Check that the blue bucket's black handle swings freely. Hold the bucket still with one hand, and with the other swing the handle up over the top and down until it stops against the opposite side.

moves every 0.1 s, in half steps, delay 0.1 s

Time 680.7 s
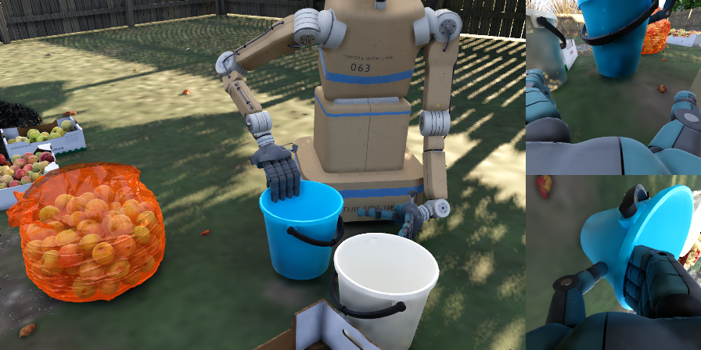C526 R509680588527579445535439429009t500477679i543512683m514512683r486512683l457512683e464594695 L595718587408507461462502592156t500623661i543378666m514378666r486378666l457378666e657642653

R501512502497532499500
R502526499497524499500
R502532499497516499500
R503530501497508499500
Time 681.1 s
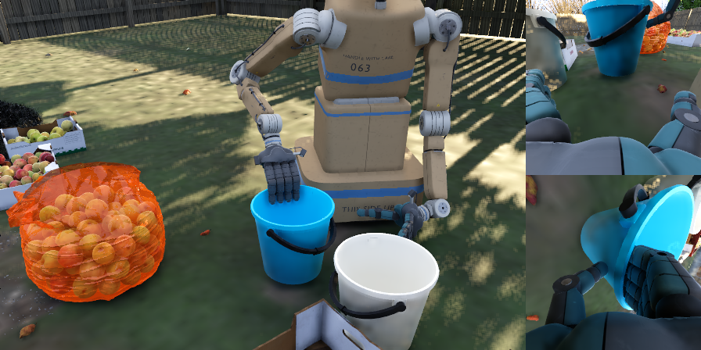C526 R509685588513579440517439423009t500477679i543512683m514512683r486512683l457512683e481608704 L595718587408507461462502592156t500623661i543378666m514378666r486378666l457378666e657642653

R503520501
hold
hold
Rt500511497m500495498r500495498
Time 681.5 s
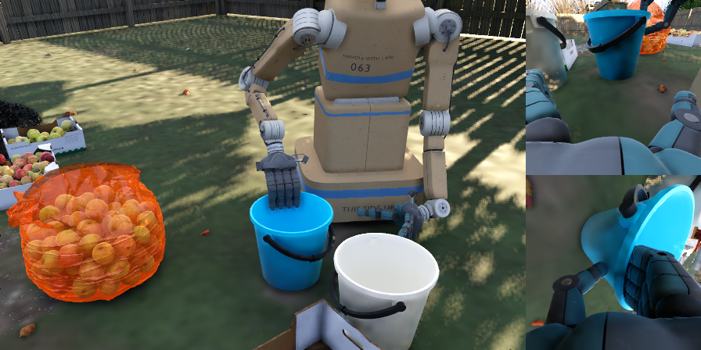C526 R509689588511579439515438423009t500477679i543512683m514512683r486512683l457512683e484611704 L595718587408507461461502592156t500623661i543378666m514378666r486378666l457378666e657642653

Rt500505499i500498499m500498499r500498499l500498499
R498496501t500499500i500501500m500501500r500501500l500501500
Rt500499500i500501500m500501500r500501500l500501500
R501494502t500498500i500502500m500502500r500502500l500502500
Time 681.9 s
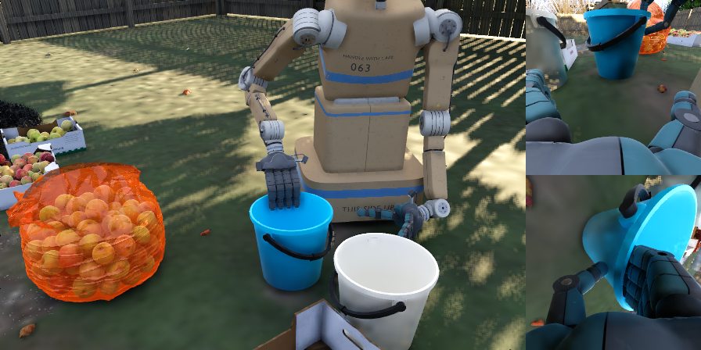C526 R509689588512579439515438423011t500477679i543513684m514513684r486513684l457513684e484610704 L595718587408507461461502592156t500623661i543378666m514378666r486378666l457378666e657642653

R499492503t500497500i500502500m500502500r500502500l500502500
R499484503t500495500i500505500m500505500r500505500l500505500
R499474506t500487500i500514499m500514499r500514499l500514499
R499458510t500483501i500515500m500515500r500515500l500523499
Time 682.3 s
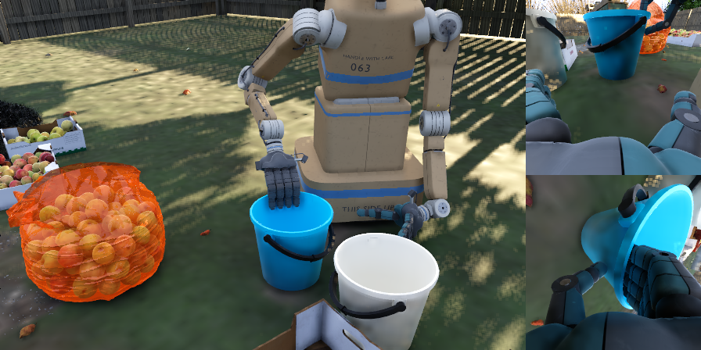C526 R509688588512578439515438423016t500474679i543516684m514516684r486516684l457516684e483609704 L595718587408507461462502592156t500623661i543378666m514378666r486378666l457378666e657642653

R498446516t500480501i500516500m500516500r500516500l500519499
R501442535499500498500t500479500i500519500m500519500r500519500l500520500
R507446558499498498500t500478500i500520500m500520500r500520500l500521500
R513460578499496498500t500478500i500522500m500522500r500522500l500522500
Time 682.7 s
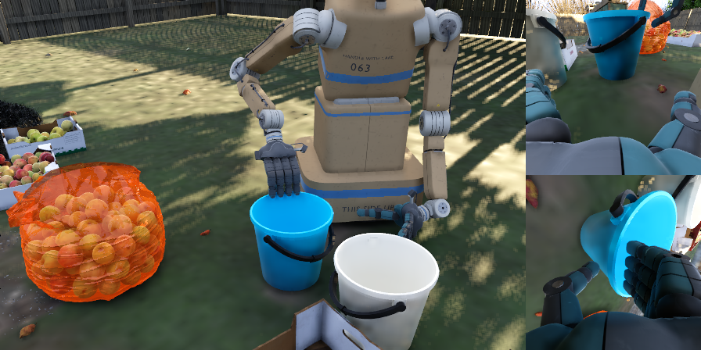C526 R509678593512578439514438423053t500457680i543536684m514536684r486536684l457536684e475599706 L595718587408507461462502592156t500623661i543378666m514378666r486378666l457378666e657642653

R514476587498496497500t500478500i500521500m500521500r500521500l500521500
R512480592498496497500t500478500i500520500m500520500r500520500l500520500
R513480589499496496500t500479500i500519500m500519500r500519500l500519500
R510482574501496497500t500478500i500519500m500519500r500519500l500519500
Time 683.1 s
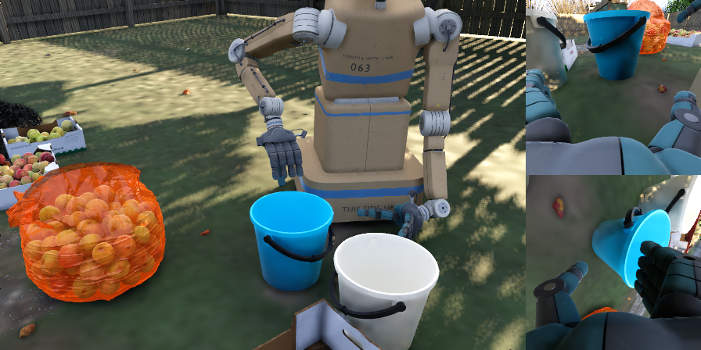C526 R512671613516577438516437424107t500431681i543564684m514564684r486564684l457564684e477578723 L595718587408507461461502592156t500623661i543378666m514378666r486378666l457378666e657642653

R508486557t500479500i500517500m500517500r500517500l500517500
R504490531502498499500t500484501i500519500m500519500r500519500l500519500
Ri500510501m500510501r500510501l500510501
R500498500t500495500i500506501m500506501r500506501l500506501
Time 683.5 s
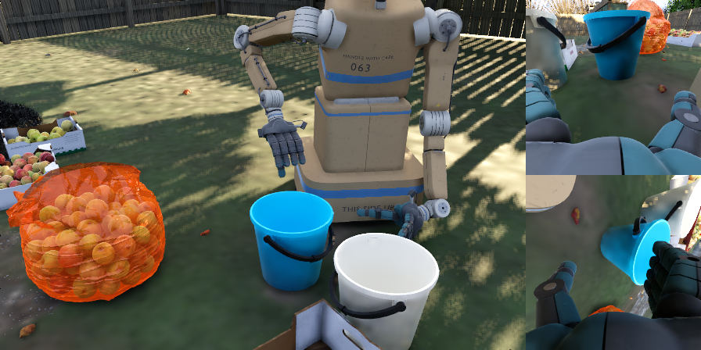C526 R513669623518577439516437424151t500409681i543586684m514586684r486586684l457586684e479571727 L595718587408507461461502592156t500623661i543378666m514378666r486378666l457378666e657642653

Rt500496499i500505499m500505499r500505499l500505499
Ri500505499m500505499r500505499l500505499
hold
hold
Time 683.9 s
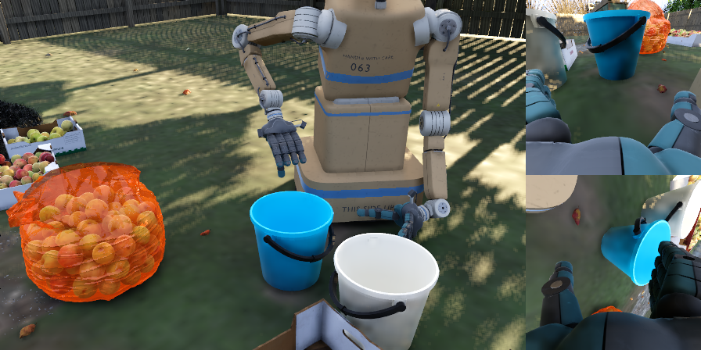C526 R513669623518578439516437424156t500404681i543593684m514593684r486593684l457593684e479572727 L595718587408507462462502592156t500623661i543378666m514378666r486378666l457378666e657642653

hold
R501498502
hold
hold
hold
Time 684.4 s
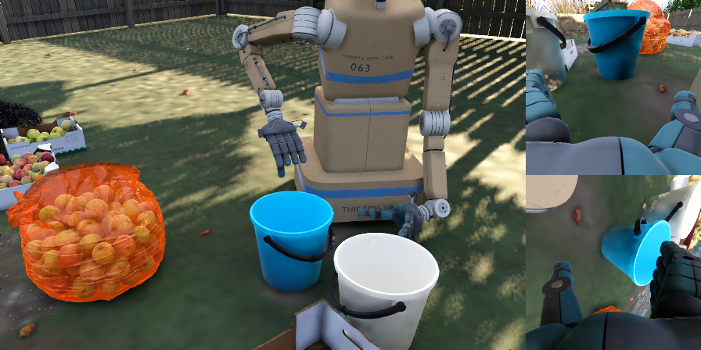C526 R513669623518578439516437424156t500404680i543593684m514593684r486593684l457593684e479572727 L595718587408507461461502592156t500623661i543378666m514378666r486378666l457378666e657642653

hold
hold
hold
hold
